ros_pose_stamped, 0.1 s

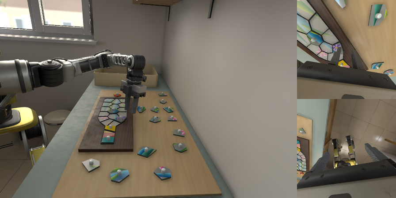R 320 -118 331, 0 0 -100, 0 -100 0, 110. L 259 484 80, 2 -13 -99, 98 21 0, 33. Base. Camera 848 118 431, -72 57 -39, 60 80 7
right_pose: {position: {x: 0.3200, y: -0.1182, z: 0.3312}, orientation: {x: 1.000, y: 0.000, z: 0.000, w: 0.000}}
right_gripper: {position: 0.1100}
left_pose: {position: {x: 0.2591, y: 0.4843, z: 0.0797}, orientation: {x: 0.628, y: 0.775, z: -0.043, w: 0.050}}
left_gripper: {position: 0.0334}
base: {forward: 0.0000, left: 0.0000, turn_left: 0.000}

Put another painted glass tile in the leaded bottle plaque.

right_pose: {position: {x: 0.3203, y: -0.1182, z: 0.3312}, orientation: {x: 1.000, y: 0.000, z: 0.000, w: 0.000}}
left_pose: {position: {x: 0.3287, y: 0.5025, z: 0.0787}, orientation: {x: 0.507, y: 0.860, z: -0.032, w: 0.052}}
base: {forward: -0.0002, left: -0.0001, turn_left: 0.000}
